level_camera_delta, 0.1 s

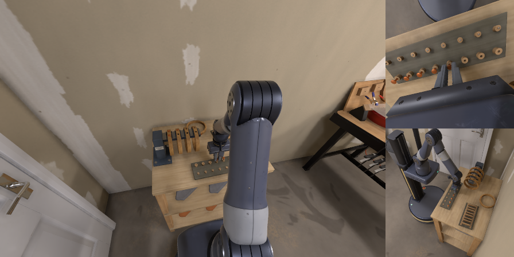R 135 663 472, 2 100 -5, -98 1 -22, 12. Base. Head -10 43. Camera 711, 0 68 73, 100 0 0

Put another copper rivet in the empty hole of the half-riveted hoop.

R500497500500500500488 B500500500
